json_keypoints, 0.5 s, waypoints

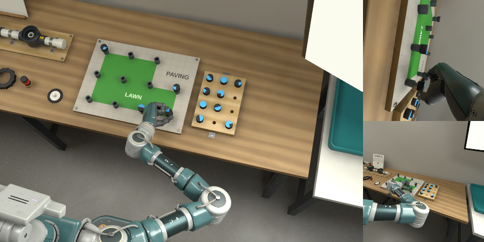R 573 -168 72, 51 -63 -58, 78 63 0, 12, tips 15 28 124, 15 65 125, 6 45 64, -10 42 57, -21 42 52. Base. Camera 85 -434 1489, 31 14 -94, 24 -97 -6
{"arm": {"points": [512.1, -92.8, 142.4, 560.7, -178.6, 72.3, 585.7, -158.4, 72.2], "thumb": [14.6, 28.1, 124.0], "index": [15.5, 65.4, 125.4], "middle": [6.4, 44.9, 64.1], "ring": [-10.1, 42.3, 57.2], "little": [-21.3, 41.6, 51.8]}, "base": [0.0, 0.0, 0.000]}

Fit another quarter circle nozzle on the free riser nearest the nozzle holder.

{"arm": {"points": [511.7, -93.0, 129.9, 565.1, -175.0, 59.6, 580.6, -162.4, 59.6], "thumb": [15.4, 37.7, 122.2], "index": [15.9, 55.0, 123.2], "middle": [6.4, 45.0, 63.2], "ring": [-10.1, 43.2, 56.2], "little": [-21.2, 40.8, 51.6]}, "base": [-0.1, -0.2, 0.000]}
